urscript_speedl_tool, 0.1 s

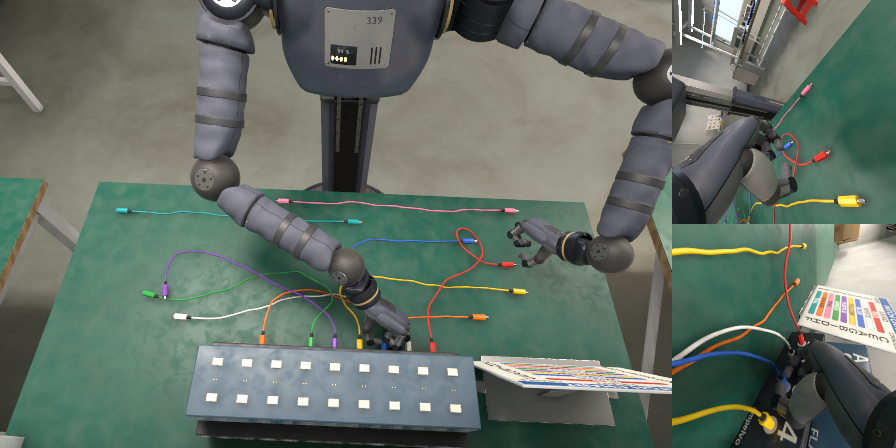R 119 923 208, -9 76 -65, 100 8 -4, 2, tips 21 35 106, 18 58 107, 6 45 63, -10 44 56, -23 42 51. L 424 878 421, -41 91 -7, 17 0 -99, 10, tips 18 -29 106, 18 -65 108, 6 -43 74, -10 -41 65, -22 -39 59. Base. Camera 1760, 2 87 49, 100 -2 0

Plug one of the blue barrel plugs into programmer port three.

speedl(in_tool([0.014, 0.008, -0.013, 0.00, 0.00, 0.00]), a=5) # right
rq_move(255) # right
set_thumb([0.000, 0.000, 0.000]) # right
set_index([0.000, 0.000, 0.000]) # right
set_middle([0.000, 0.000, 0.000]) # right
set_ring([0.000, 0.000, 0.000]) # right
set_little([0.000, 0.000, 0.000]) # right
speedl(in_tool([0.000, 0.000, 0.000, 0.00, 0.00, 0.00]), a=5) # left
rq_move(229) # left
set_thumb([0.000, 0.000, 0.000]) # left
set_index([0.000, 0.000, 0.000]) # left
set_middle([0.000, 0.000, 0.000]) # left
set_ring([0.000, 0.000, 0.000]) # left
set_little([0.000, 0.000, 0.000]) # left
set_base([0.000, 0.000, 0.00])
